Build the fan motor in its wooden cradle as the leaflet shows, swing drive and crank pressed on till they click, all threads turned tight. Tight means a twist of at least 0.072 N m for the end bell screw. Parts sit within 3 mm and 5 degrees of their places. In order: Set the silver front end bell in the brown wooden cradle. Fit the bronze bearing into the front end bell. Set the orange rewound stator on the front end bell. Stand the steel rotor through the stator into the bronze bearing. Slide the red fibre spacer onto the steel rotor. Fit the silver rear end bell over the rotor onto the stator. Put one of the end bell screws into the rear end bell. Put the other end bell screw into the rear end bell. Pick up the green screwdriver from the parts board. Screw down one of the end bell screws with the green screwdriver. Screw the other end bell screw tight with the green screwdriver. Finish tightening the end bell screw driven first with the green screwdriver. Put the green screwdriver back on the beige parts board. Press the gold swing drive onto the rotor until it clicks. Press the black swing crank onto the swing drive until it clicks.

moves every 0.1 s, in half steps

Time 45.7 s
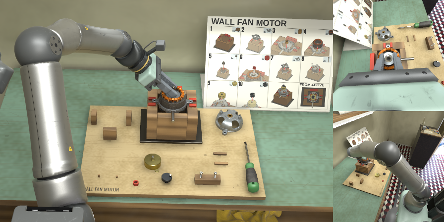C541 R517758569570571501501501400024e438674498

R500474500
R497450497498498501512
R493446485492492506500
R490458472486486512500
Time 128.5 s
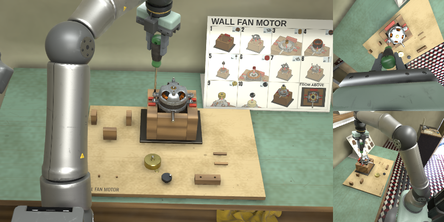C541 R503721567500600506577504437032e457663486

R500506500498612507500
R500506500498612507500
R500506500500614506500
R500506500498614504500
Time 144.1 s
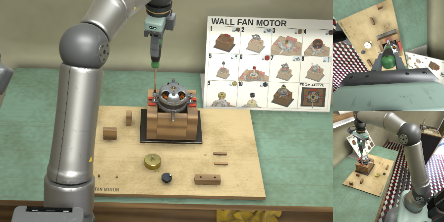C541 R502721567500600505533495594032e465661482

R501506502500612506500
R500506500500612506500
R500506500500612506500
R500506500500610506500
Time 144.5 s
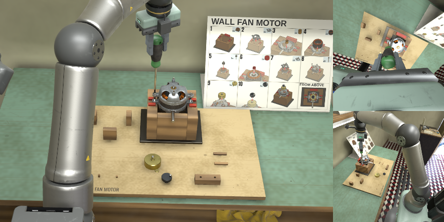C541 R503721567500600506593498538032e462662483

R500506500500610506500
R500506500498610507500e479506515
R501506502500602506500
R498506501498592504500
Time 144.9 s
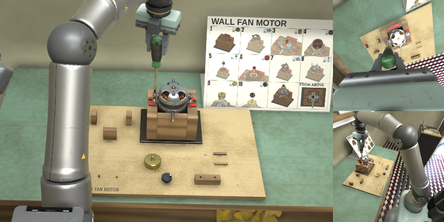C541 R503721567500600506592503462032e458663485

R500506500498580504500
R500506500498568504500
R500506500500554503500
R500506500498540501500
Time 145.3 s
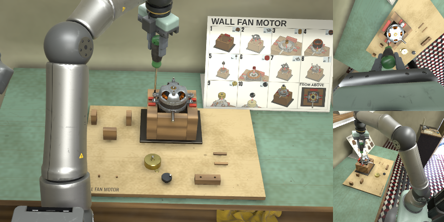C541 R503721567500600506567504426032e456663486

R500506500498524501500
R500506500
R500506500500506500500
hold
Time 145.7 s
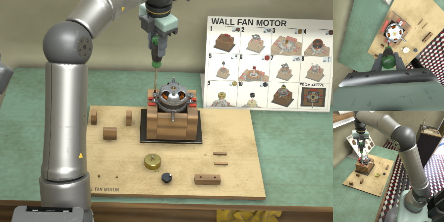C541 R503721567500600506561505421032e456663486

hold
R500506500498536501500
R500506500498570504500
R500506500498576504500
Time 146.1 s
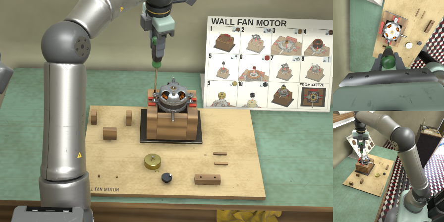C541 R503721567499600506533505406032e455664487

R500506500498570504500e480510514
R500506500500562503500
R498506501498552501500
R500506500498542501500
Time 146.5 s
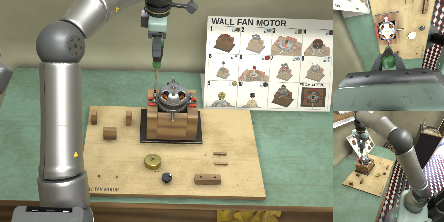C541 R502721567500600505494505400032e452665489

R500506500498534501500
hold
R500506500498510501500
hold
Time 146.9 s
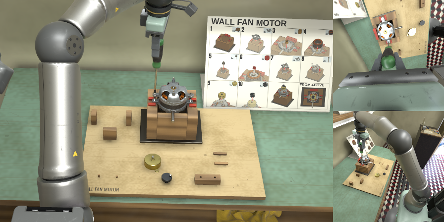C541 R503721567500600505483505402032e451666490

hold
R500504500500496500500
R500502500500490500500
R500494500499492498500
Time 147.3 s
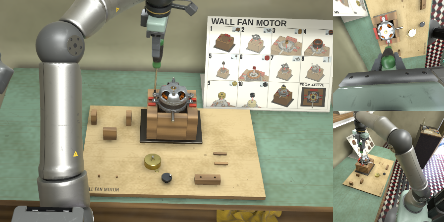C541 R503721567499600505488505401032e452666489

R500488500499490498500
R500484500500454497500
R502486499502416496500
R508484488500414497500
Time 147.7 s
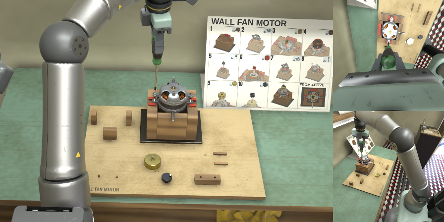C541 R503718567500600505530505405032e454664488

R515484477500426497500
R521488472500430497500
R521494469499428496500
R521500472499426496500
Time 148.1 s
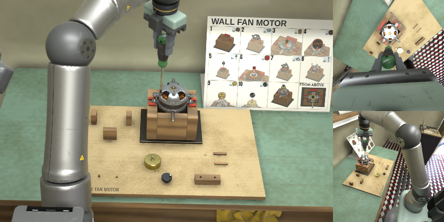C541 R507716560500600505576503435032e458661482

R521500475502426496500
R523498478502426496500
R522498479499426496500
R521500485499424496500e510498494
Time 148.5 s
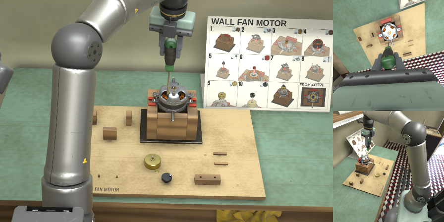C541 R512716556500600505598501480032e462659478

R522498489500424497500
R522498492500426497500
R523498496500426494500
R521500503500424494500
